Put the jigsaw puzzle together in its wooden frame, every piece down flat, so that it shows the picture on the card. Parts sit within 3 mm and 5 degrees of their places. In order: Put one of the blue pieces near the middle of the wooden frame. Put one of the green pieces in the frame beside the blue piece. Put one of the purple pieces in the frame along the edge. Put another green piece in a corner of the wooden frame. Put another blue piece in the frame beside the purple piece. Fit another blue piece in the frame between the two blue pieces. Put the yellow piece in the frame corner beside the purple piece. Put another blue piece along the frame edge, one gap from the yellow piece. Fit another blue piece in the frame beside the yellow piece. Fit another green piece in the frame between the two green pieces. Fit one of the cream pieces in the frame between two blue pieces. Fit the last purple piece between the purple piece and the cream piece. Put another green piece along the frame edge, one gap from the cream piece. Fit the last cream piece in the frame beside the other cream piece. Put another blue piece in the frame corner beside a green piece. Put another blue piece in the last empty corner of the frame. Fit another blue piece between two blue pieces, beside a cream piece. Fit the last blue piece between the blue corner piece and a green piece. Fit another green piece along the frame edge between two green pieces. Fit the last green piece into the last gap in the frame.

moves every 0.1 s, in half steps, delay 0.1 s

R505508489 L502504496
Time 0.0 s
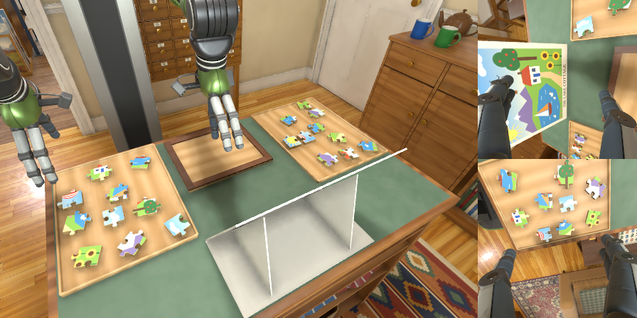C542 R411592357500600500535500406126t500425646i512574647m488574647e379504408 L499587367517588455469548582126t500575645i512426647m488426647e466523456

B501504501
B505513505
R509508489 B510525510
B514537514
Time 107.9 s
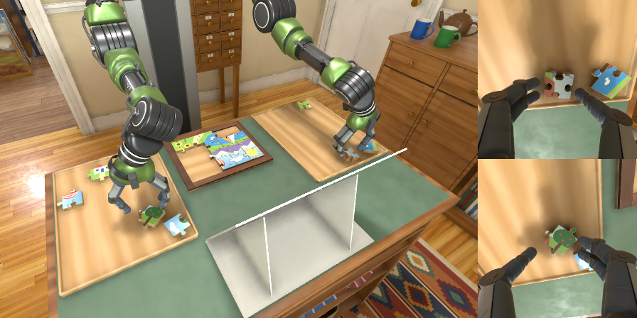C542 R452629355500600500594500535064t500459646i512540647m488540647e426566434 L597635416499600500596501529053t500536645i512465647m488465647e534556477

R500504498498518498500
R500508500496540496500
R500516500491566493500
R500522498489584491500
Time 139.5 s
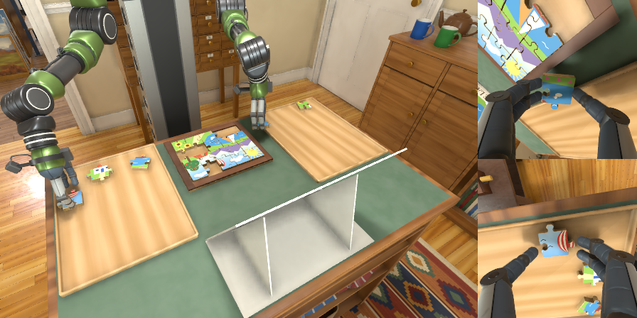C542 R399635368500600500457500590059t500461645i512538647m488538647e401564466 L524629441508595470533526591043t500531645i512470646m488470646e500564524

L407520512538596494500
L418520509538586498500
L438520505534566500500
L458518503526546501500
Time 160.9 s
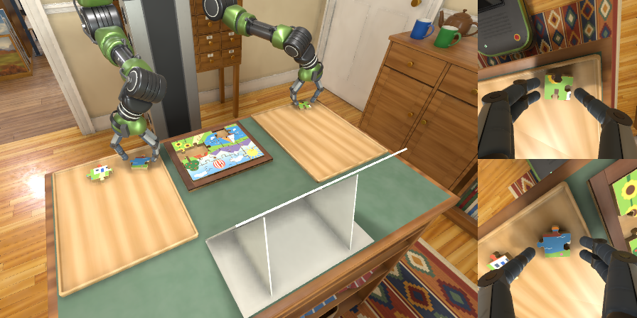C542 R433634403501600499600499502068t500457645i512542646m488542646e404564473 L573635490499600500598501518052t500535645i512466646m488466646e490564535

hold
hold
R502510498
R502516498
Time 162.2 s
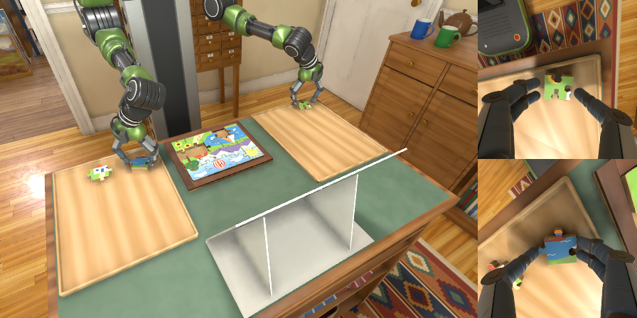C542 R433639403501600500600499499057t500462646i512537647m488537647e405564471 L573635490499600500598501518052t500535645i512466646m488466646e490564535

Rt500506499i500496500m500496500
hold
Rt500506499i500495499m500495499
hold
hold
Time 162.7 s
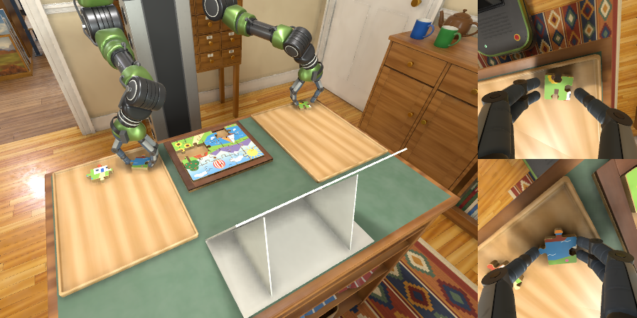C542 R433639403501600500600499499055t500464645i512536647m488536647e405564471 L573635490499600500598501518052t500535645i512466646m488466646e490564535

R500496498500500502500
R500486498
R502474498
R504470500500502498500
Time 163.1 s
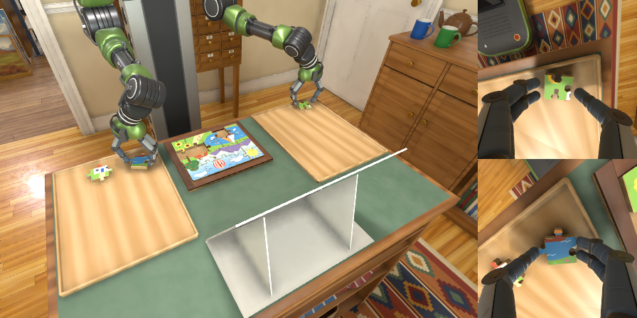C542 R433637403500600500600500499055t500464645i512536646m488536646e405564471 L573635490499600500598501518052t500535645i512466646m488466646e490564535

R511474505489512493500
R520480514476524486500
R535484524467544475500
R552482535464564464500
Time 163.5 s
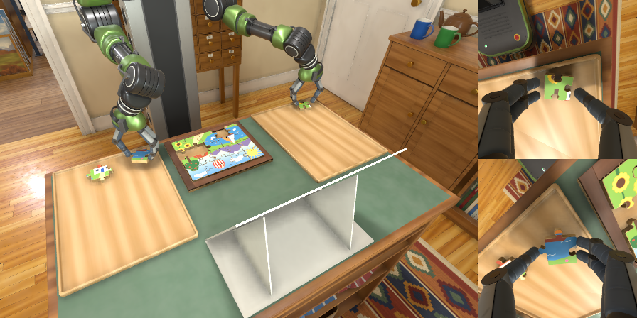C542 R436631405507599487599491486055t500464645i512536646m488536646e401564477 L573635489499600500598501518052t500535645i512466646m488466646e490564535

R565484543475582454500
R575488546491592451500
R584494549511598451500
R588500551525600453500
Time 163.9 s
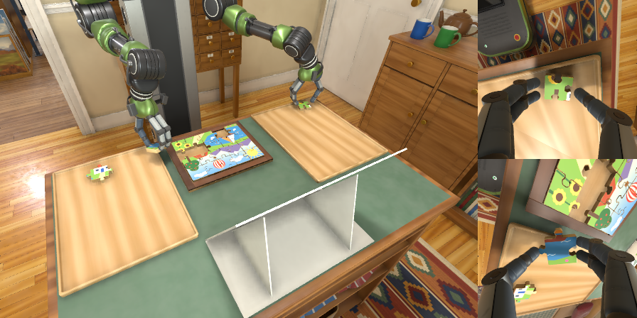C542 R447628412520593469577466447055t500464645i512536646m488536646e396564483 L573635490499600500598501518052t500535645i512466646m488466646e490564535

R590506549538602462500
R590510547547600471500
R588512547550598482500
R586514547547598489500
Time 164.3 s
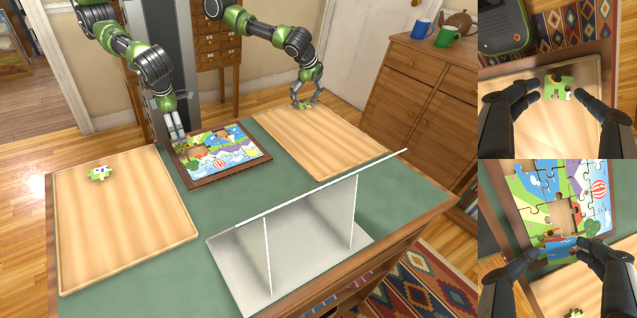C542 R463629421523594476522471407055t500464645i512536646m488536646e398564481 L573635490499600500598501518052t500535645i512466646m488466646e491564535

R585514545544598497500
R585514545540600502500
R585512545535600506500
R585512543529598509500
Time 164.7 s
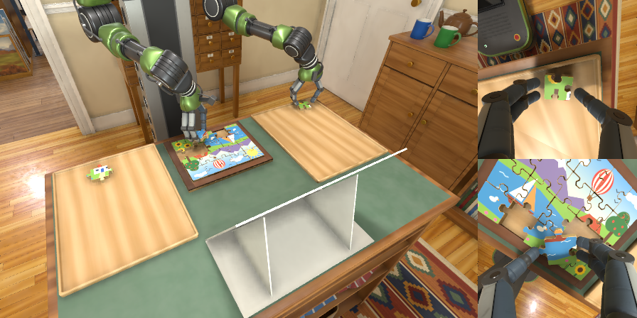C542 R478631430512599489462494408055t500464645i512536646m488536646e402564476 L573635490499600500598501518052t500535645i512466646m488466646e490564535

R579512540521590510500
R568514535515580510500
R553514526509562509500
R538514518507544507500
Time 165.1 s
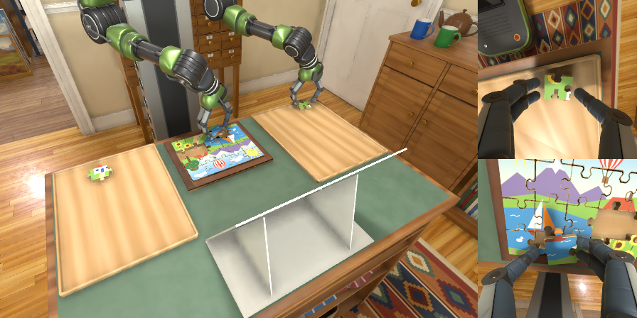C542 R491633438501600498420499440055t500464645i512536646m488536646e406564473 L573635490499600500598501518052t500535645i512466646m488466646e490564535

R523510510502524504500
hold
hold
R500504496500500498500
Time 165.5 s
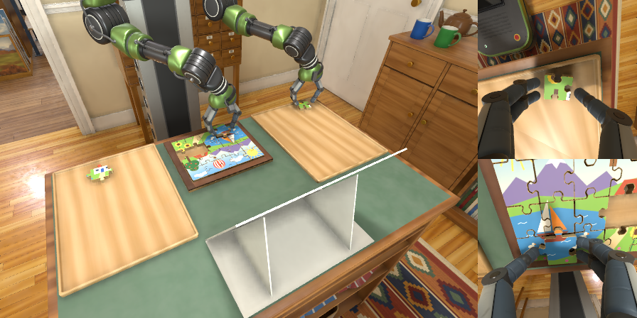C542 R494634440498600499412498453055t500464645i512536646m488536646e408564472 L573635490499600500598501518052t500535645i512466646m488466646e490564535

hold
hold
hold
hold
L500508496500500498500
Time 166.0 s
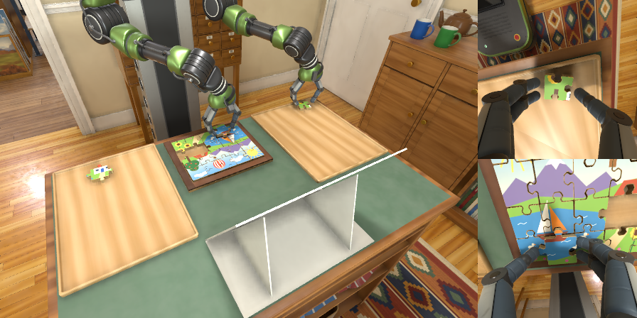C542 R494634440499600499412499453055t500464645i512536646m488536646e408564473 L573635490499600500598501518052t500535645i512466646m488466646e490564535

R500504498500498498500 L500514496
R498506498 L500520496
L500520496t500497500i500503500m500503500
R500506498 L500518496i500502500m500502500
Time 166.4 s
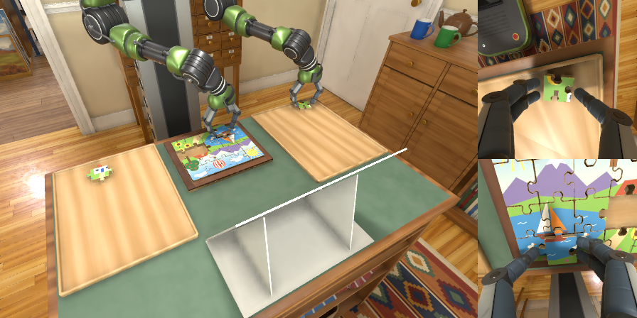C542 R494634440500600499412499452055t500464645i512536646m488536646e407564473 L573637489500600500598500518051t500535645i512466646m488467646e491564535

R502506498t500504500i500497500m500497500 L500514498i500503500m500503500
R502506498t500501500i500499500m500499500 L502510498t500495500i500505500m500505500
Rt500499500i500501500m500501500
Rt500498500i500502500m500502500 Lt500495500i500505500m500505500
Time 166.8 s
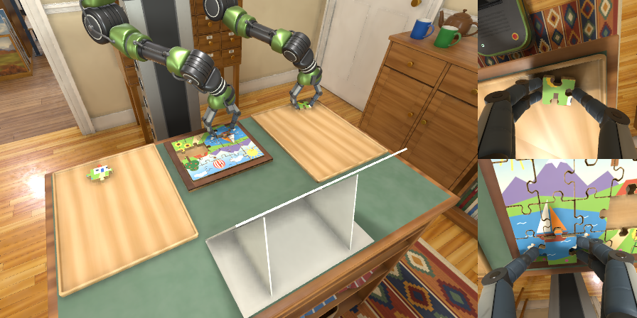C542 R494635440500600499412499452057t500463646i512537646m488537646e407564473 L573639489500600500598500518043t500530645i512470647m488470647e491564535

Rt500497500i500504500m500504500 Lt500499500i500501500m500501500
Rt500497500 Lt500496499i500503499m500503499
Rt500497500i500502500m500502500 Lt500495499i500504499m500504499
Lt500494499m500505499
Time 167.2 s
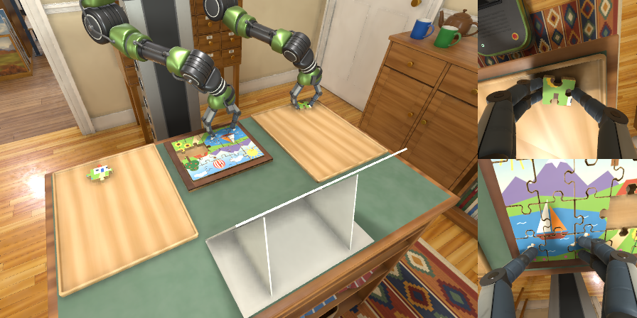C542 R494634440500600499412499452064t500459646i512540646m488540646e407564473 L573639489500600500598500518041t500529645i512471646m488471646e491564535

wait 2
R500498498 L500494498
R496492496t500496500i500504500m500504500 L500484498
R478488486t500495500i500505500m500505500 L500474498
R455490473500502500500 L495470494
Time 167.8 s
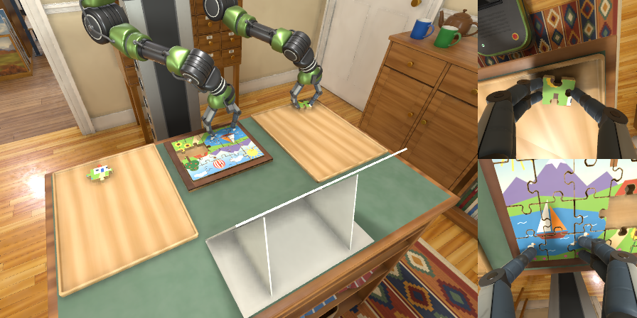C542 R494633440500600499412499452067t500457646i512541647m488542646e406564473 L573637489500600500598500518041t500529645i512471646m488471646e490564535

R423492454 L478474482500498500500
R395494439500504502500 L454480465500496498500
R380496429500504502500 L423488442498492498500
R373500427500504502500 L399492424498490498500
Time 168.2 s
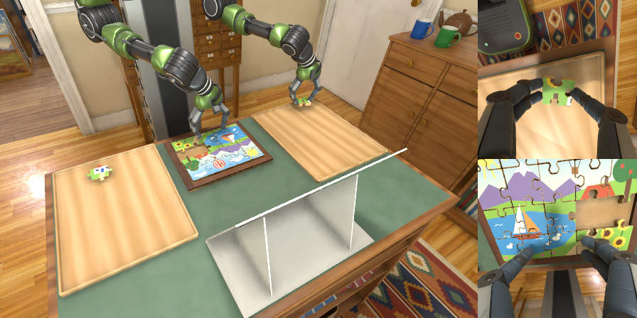C542 R479631431500600499412499453073t500454646i512545646m488545646e400564478 L568632486500600500598500520041t500529645i512471646m488471646e489563539

R373504427500504502500 L386496414496490498500
R374504429500504502500 L382498410496490498500
R376506429500504502500 L379500408496490500500
R375506427500504502500 L379502406496488500500
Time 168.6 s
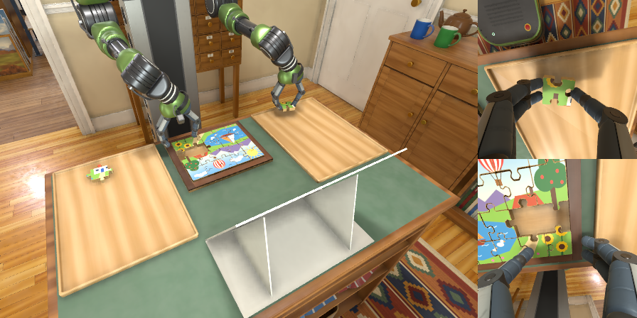C542 R459631420500600500411500455074t500454646i512545646m488545646e398564482 L550631473502600498597498525041t500529645i512471646m488471646e492563542

R373508427 L377502407494488503500
R373510427500504502500 L377502407494488503500
R373512427 L375504409494488505500
R375514427500504502500 L375506407496490504500
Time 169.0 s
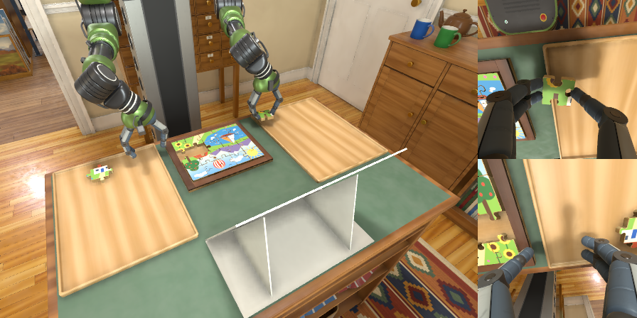C542 R437631408501600500410500457074t500454646i512545646m488545646e401564481 L529630457503600495595499532041t500529645i512471646m488471646e498564536

R382512432 L375506407497490506500
R395512439500504504500 L375506407497490506500
R418514453 L377506407495488507500
R442518466 L377508407495488507500
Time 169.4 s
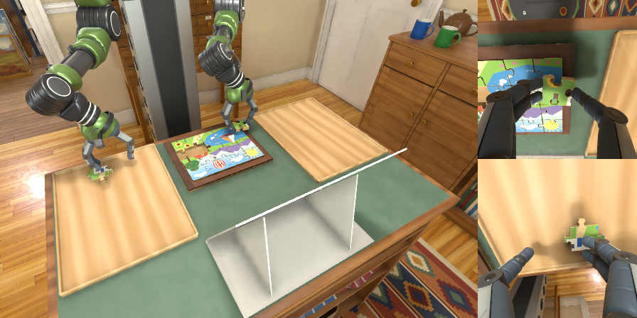C542 R413633395500600500409500460074t500454646i512545646m488545646e402564470 L503631438502600493592501539041t500529645i512471646m488471646e497563516

R470514479 L377508407497488506500
L379510408501490506500
L392510417504492504500
L410510429508492503500
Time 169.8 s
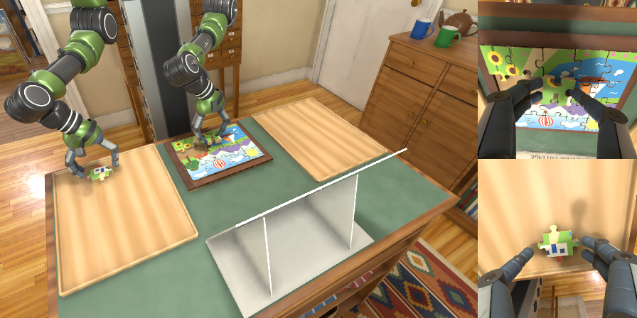C542 R407635392500600500408500460074t500454646i512545646m488545646e401564467 L481632422500600491589504545041t500529645i512471646m488471646e489558495

L430510445510494501500
L447510457510494501500
L465508472508496499500
L478508480506498499500
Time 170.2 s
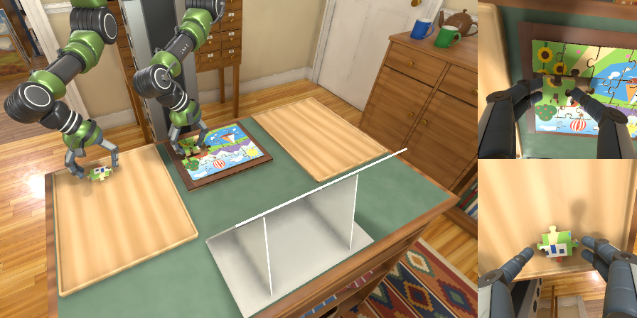C542 R407635392499600500408499460074t500454646i512545646m488545646e401564467 L468634413500600498587501549041t500529645i512471646m488471646e481548479

L491506489
hold
L502504496500500502500
L502504496
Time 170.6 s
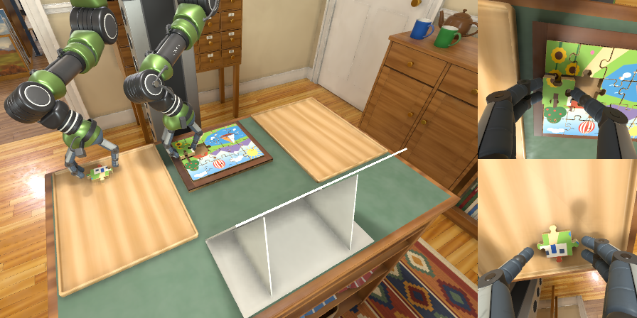C542 R407635392499600500408499460074t500454646i512545646m488545646e401564467 L466634412501600500587499549041t500529645i512471646m488471646e479545475

hold
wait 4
R504502500
hold
hold
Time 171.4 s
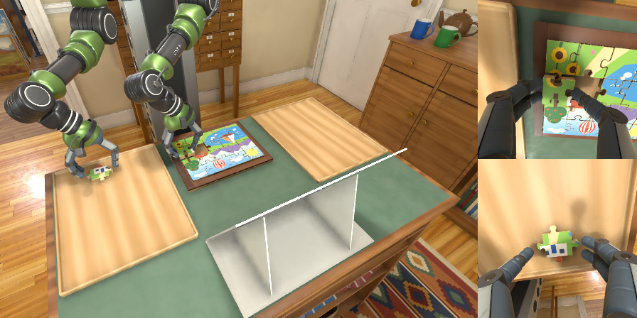C542 R407635392499600500408499460074t500454646i512545646m488545646e401564467 L466634411500600499587500549041t500529645i512471646m488471646e479545475

hold
R504508500498500500500 L502506500500498500500
R504512498 L504510500500496502500
R504518500 L504512500
R504518498 L504512498
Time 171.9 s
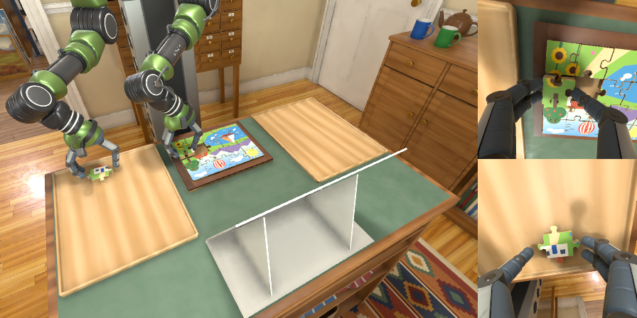C542 R408636392499600499408499460074t500454646i512545646m488545646e402564467 L466634412500600499586500550041t500529645i512471646m488471646e480545476

R502518498 L502514498
R502514498t500503500i500497500m500497500 L502514498
Rt500504500 L500512498
Rt500503500i500497500m500497500 L500508496t500496499i500503500m500503500
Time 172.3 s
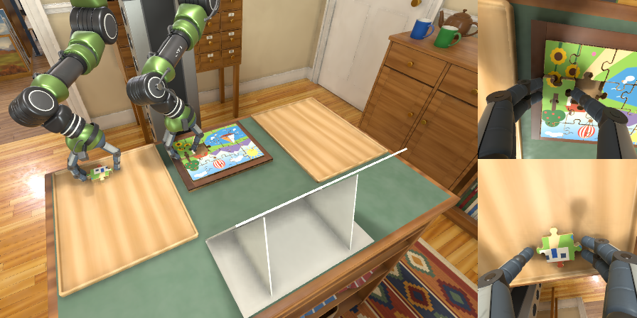C542 R408638392499600499408499460073t500454646i512544646m488544646e401564467 L467636412499600500586501551041t500529645i512471646m488471646e480545475

Rt500505500i500495500m500495500 Lt500499500i500501500m500501500
Rt500505500i500495500m500495500 Lt500501500i500499500m500499500
Rt500505500i500495500m500495500 Lt500502500i500498500m500498500
Rt500501500i500499500m500499500 Lt500503500i500497500m500497500
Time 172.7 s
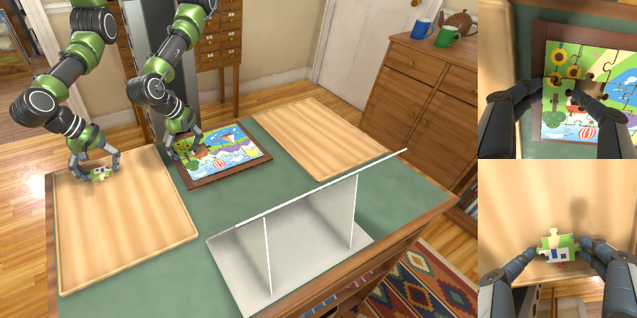C542 R408639392499600499408499460064t500459646i512540646m488540646e401564467 L466636412499600500586501551043t500530646i512470647m488470647e479545474

Rt500504500i500497500m500497500
Rt500506499i500496500m500496500
Lt500502500
Rt500506499m500495499
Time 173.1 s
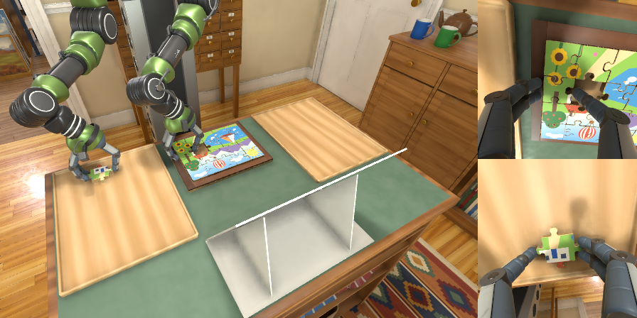C542 R408639392499600499408499460061t500461645i512539647m488539647e401564467 L466636412499600499586501551048t500533645i512468647m488468647e479545474

Ri500495500
hold
Rm500495500
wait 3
L502506498
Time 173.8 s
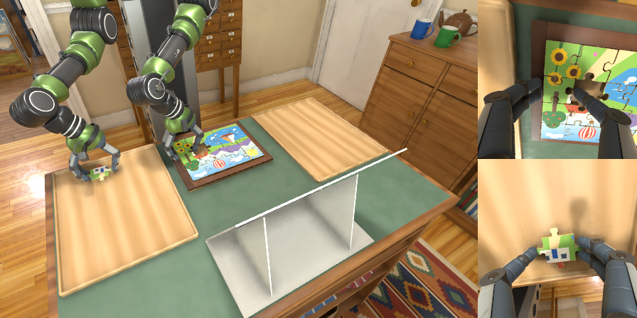C542 R408639392499600499408499460061t500461645i512538647m488539647e401564467 L466636412499600499586501551049t500534645i512468647m488467647e479545474

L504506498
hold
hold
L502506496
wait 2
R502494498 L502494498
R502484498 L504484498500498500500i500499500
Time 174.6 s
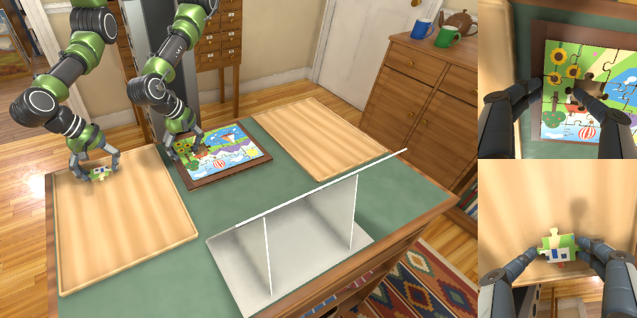C542 R408639392499600499408499460061t500461645i512538647m488539647e401564467 L466636412499600499586501551049t500534645i512467647m488467647e480545475

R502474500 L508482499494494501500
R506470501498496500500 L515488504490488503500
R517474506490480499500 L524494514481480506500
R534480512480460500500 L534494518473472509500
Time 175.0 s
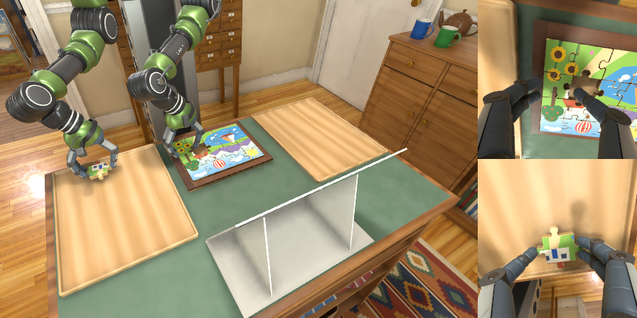C542 R408634392499600499409499459061t500461645i512538647m488539647e402564468 L467633412499600497584503554050t500534645i512467647m488467647e482548479

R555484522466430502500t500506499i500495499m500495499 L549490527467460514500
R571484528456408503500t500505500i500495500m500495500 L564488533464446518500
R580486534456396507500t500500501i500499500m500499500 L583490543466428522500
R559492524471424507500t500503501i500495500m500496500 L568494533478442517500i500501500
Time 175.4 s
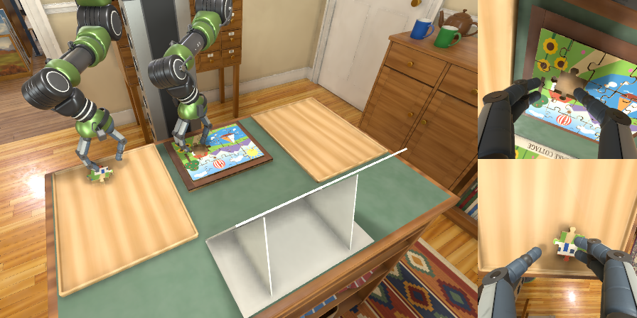C542 R416630395503598481430488430049t500468644i512533646m488533646e402564477 L475631416495597477569520570050t500534645i512467647m488467647e490558496

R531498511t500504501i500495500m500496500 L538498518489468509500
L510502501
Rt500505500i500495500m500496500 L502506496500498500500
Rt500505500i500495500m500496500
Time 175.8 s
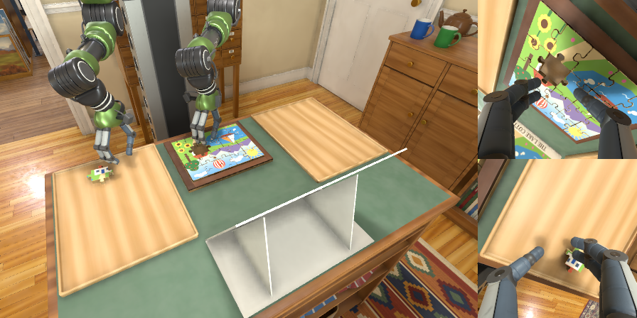C542 R423629398508595469457476413040t500472646i512527646m488529646e402564482 L484629421495594466547533582050t500534645i512467647m488467647e495562507

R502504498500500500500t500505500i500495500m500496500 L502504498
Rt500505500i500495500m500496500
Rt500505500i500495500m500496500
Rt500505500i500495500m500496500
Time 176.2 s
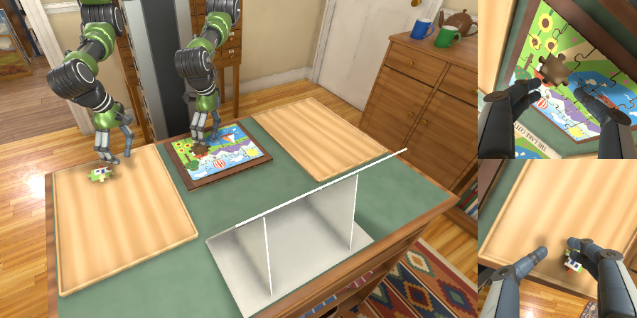C542 R423629398508595469457476413029t500478646i512522646m488525646e401564482 L483630420495594466547532582049t500534645i512467647m488467647e495562507

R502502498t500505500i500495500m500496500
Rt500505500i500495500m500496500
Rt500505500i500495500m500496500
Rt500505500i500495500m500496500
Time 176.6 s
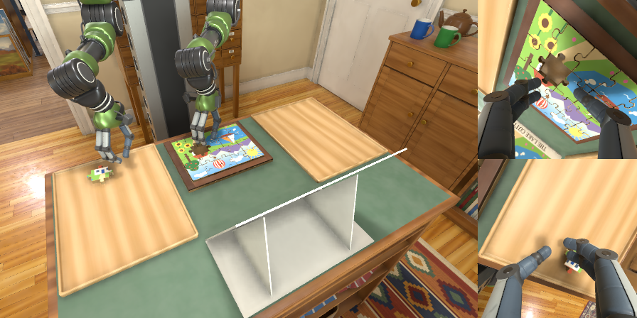C542 R423629397508595469457476413019t500483646i512517646m488521646e402564482 L484630420495594466547532582049t500534645i512467647m488467647e495562507

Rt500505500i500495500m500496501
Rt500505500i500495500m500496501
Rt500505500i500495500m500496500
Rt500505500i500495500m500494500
